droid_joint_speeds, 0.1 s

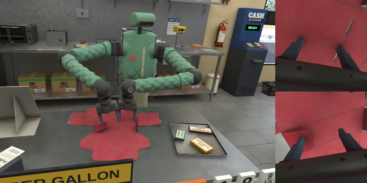R joints 90 32 -97 76 103 -75 36, 936 -133 848, -3 23 -97, -10 97 23, 82. L joints 83 20 -88 86 83 -88 73, 831 -46 815, 0 0 -100, -11 99 0, 82. Torso joints 565. Base. Camera 1923 0 1445, -93 1 -38, -2 100 6

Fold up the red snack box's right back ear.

[-0.13, 0.04, 0.07, 0.02, 0.03, 0.16, -0.06, 0.25, 0.00, 0.00, 0.00, 0.00, 0.00, 0.00, 0.00, 0.25, 0.001, 0.000, 0.000, 0.00]
